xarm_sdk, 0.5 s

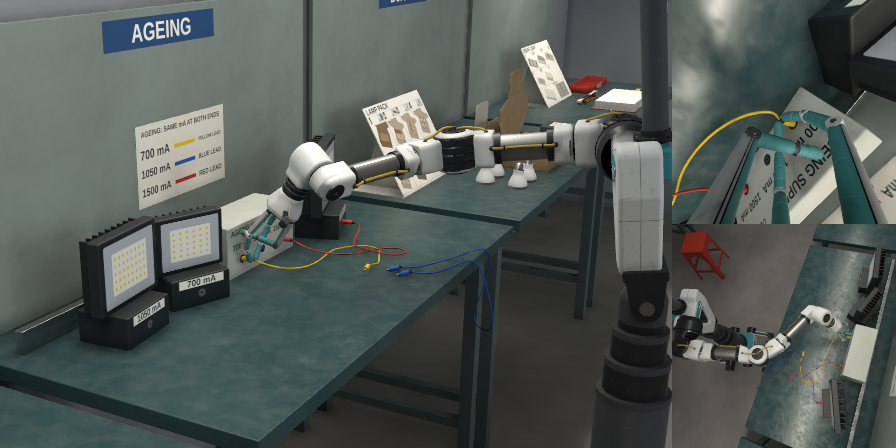R 894 -42 49, 52 -11 -85, 83 -19 53, 32, tips 0 51 156, 8 -2 198, -7 -6 197. Base. Camera 248 2017 811, 20 -93 -30, -98 -21 1
arm.set_servo_cartesian([894.2, -41.7, 49.1, 147.9, -0.5, 77.5])
arm.set_gripper_position(158)
arm.move_thumb(0.0, 50.6, 156.1)
arm.move_index(7.8, -2.1, 197.7)
arm.move_middle(-7.2, -5.7, 196.7)
base.move(0.0, 0.0, 0.0)

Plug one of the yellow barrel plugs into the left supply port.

arm.set_servo_cartesian([890.8, -41.3, 41.5, 147.9, -0.4, 77.1])
arm.set_gripper_position(238)
arm.move_thumb(0.0, 61.1, 148.1)
arm.move_index(-20.5, 1.2, 186.7)
arm.move_middle(10.3, 3.7, 193.8)
base.move(0.1, 0.0, 0.0)
